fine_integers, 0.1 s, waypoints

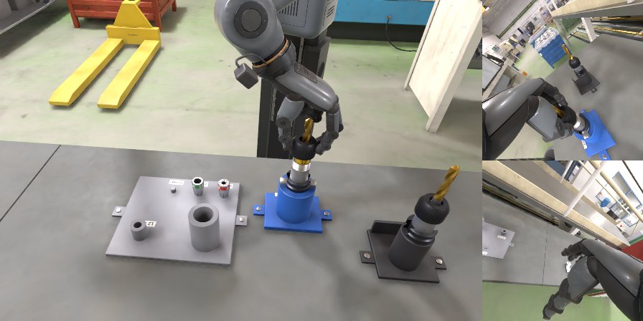R 561 -230 343, 0 0 -100, 100 0 0, 96, tips 17 -13 122, 29 106 124, 6 107 125, -18 107 121. L 571 288 179, 0 0 -100, 47 -88 0, 34, tips 17 -20 124, 26 -70 125, 6 -71 125, -14 -43 56. Base. Camera 1011 411 519, -66 -37 -65, -50 87 2
56112,-23041,34305,-22204,-22210,11,9600,1685,-1269,12194,2905,10594,12350,560,10698,12462,-1797,10678,12109,57131,28762,17939,-30422,-7686,-11,3413,1678,-1985,12360,2564,-7027,12489,560,-7069,12457,-1356,-4283,5610,0,0,0

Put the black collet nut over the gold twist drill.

56007,-23147,34376,-22207,-22213,2,9600,1682,-1266,12195,2905,10593,12351,560,10697,12462,-1797,10676,12109,57115,28735,16064,-30497,-7620,22,1999,1865,-3975,11953,2464,-6019,12270,560,-6165,12153,-1341,-4242,5631,-2,0,-2
